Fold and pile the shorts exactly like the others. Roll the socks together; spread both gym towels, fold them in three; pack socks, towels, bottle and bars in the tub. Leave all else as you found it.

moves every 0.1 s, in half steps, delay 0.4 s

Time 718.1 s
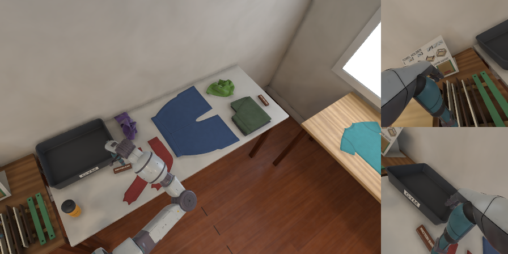C557 R417835407499600500427500568119t521486652i530630654m506630655e521840344 L287831306500600500573500432119t522514652i530370654m506370654e250807191

hold
R501490496500508500500 L492490488500502500500
R502472488500522500500 L479476469500504500500
R503460481500532500500 L471464454500504500500
R501456480500534500500 L469462450500504500500
R501458483501534498500 L469462453500506500500
R503460484501534498500 L468464454e503488444
R501458483500534500500 L468464454500504500500e504488443
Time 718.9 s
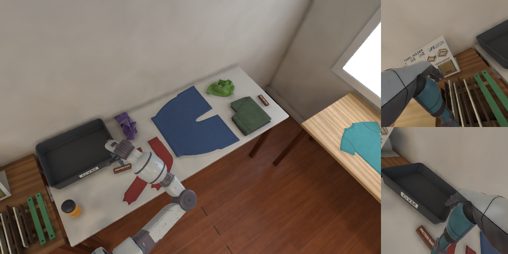C557 R417833407499600500432500573119t521486652i530630654m506630655e521839345 L285829303500600500572500431119t522514652i530370654m506370654e250807188

R501458483500534500500 L469464453498506499500e504492443
R501456480500532497500 L469462453500506500500e506494447
R501460480500532497500 L468464454500504500500e506496450
R501458483500534500500 L468462454500504500500e508494451
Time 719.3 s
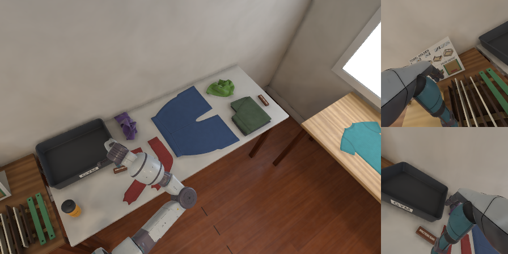C557 R418823402499600500456499590119t521486652i530630654m506630655e521832347 L278820292500600500569500428119t522514652i530370654m506370654e250805175

R503460484500534500500 L468464454498504499500e508494451
R503458484498532499500 L469462453498506499500
R501458483500532497500 L469464453500506500500
R500466484500528497500 L473470461
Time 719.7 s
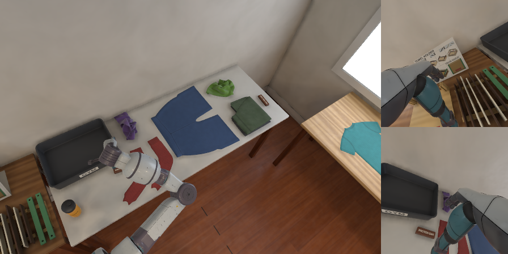C557 R418814398499600500479500598119t521486652i530630654m506630655e519821349 L271812282500600501566500425119t522514652i530370654m506370654e251803164

R501476490500520500500 L481478473499502502500
R501484496500514500500 L487484481
R498486496498512499500 L492486485498502499500
R498486493498512499500e499452492 L490486484
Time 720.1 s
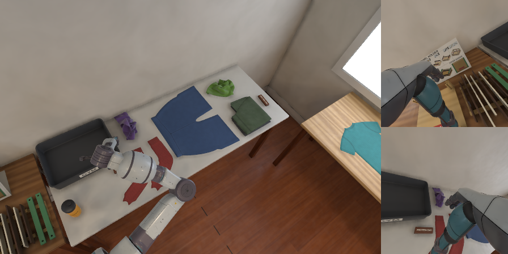C557 R419805394500600500504500600119t521486652i530630654m506630655e517809351 L265804272500600501563500422119t522514652i530370654m506370654e253803154

R501480490500514500500e507442482 L484484479500502500500
R506468487500524500500e505420475 L478476468500504500500
R507466485501528498500e502412473 L477470462500504500500
R503480490501518498500e500444482 L485482474
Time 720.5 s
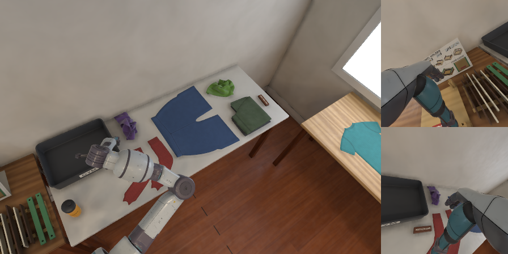C557 R419801393500600500515500599119t521486652i530630654m506630655e515802351 L262801268501600500562500422119t522514652i530370654m506370654e254802149

hold
hold
hold
L500498500
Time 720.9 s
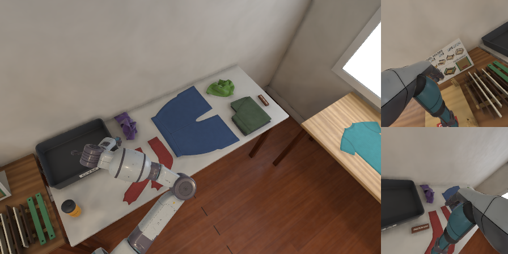C557 R420796390500600500530500595119t521486652i530630654m506630655e516787347 L258795261500600500560500420119t522514652i530370654m506370654e256802145

hold
R498496496 L498498496
hold
hold
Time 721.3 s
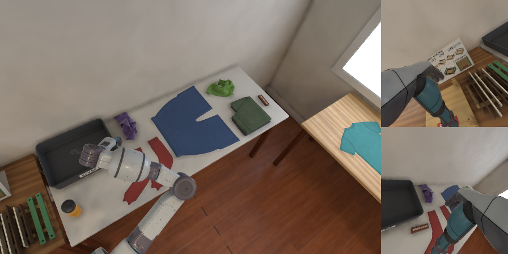C557 R420796391500600500531500595119t521486652i530630654m506630655e516784346 L258796261500600500560500420119t522514652i530370654m506370654e256802144

hold
hold
L498500499 B500499500
B499497500
B499495499
